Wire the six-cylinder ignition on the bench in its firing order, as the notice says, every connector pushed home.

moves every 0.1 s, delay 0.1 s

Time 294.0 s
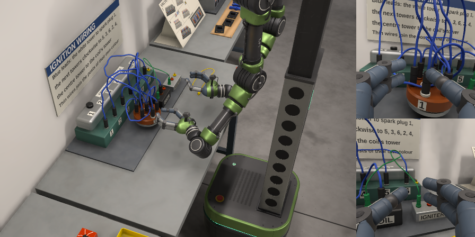C543 R517820661419489558559488580020t500481645i512518646m488518646e611771700 L485821600413484546547500588028t500523646i512478647m488478647e574771600

hold
hold
hold
hold
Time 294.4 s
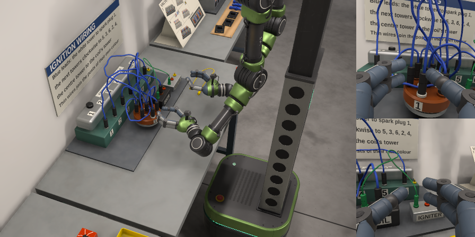C543 R518820663419489558559489580020t500481645i512518646m488518646e612771701 L486821602413484546547500588028t500523646i512478647m488478647e575771600

hold
hold
hold
R503500503498501500500
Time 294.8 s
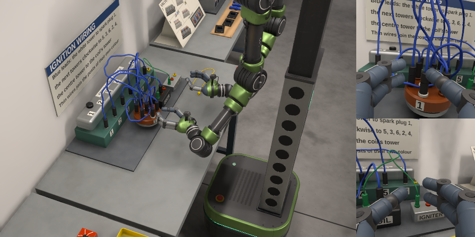C543 R518820662419489558559488580020t500481645i512518646m488518646e612771700 L486821602413484546547500588028t500523646i512478647m488478647e575771600

R506500505495503499500
R511500508490505498500
R516500511486508497500
R520502514482510496500
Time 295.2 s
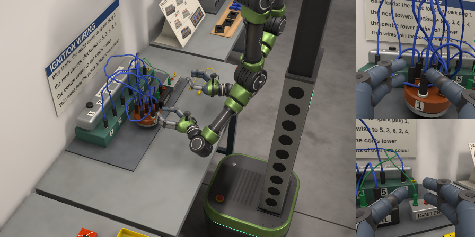C543 R519820664421493560561492579020t500481645i512518646m488518646e612771701 L486821602413484546547500588028t500523646i512478647m488478647e575771600

R522503514481511495500
R523504514480511494500
R524504513480511494500
R524503512480512494500
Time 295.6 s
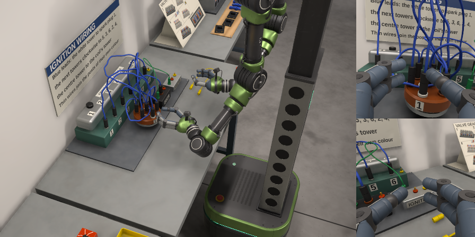C543 R526822668428510568569504572020t500481645i512518646m488518646e614771706 L486821602413484546547500588028t500523646i512478647m488478647e575771600

R525503512480512494500
R525503511480513494500
R525503511480513494500
R525502511480513494500
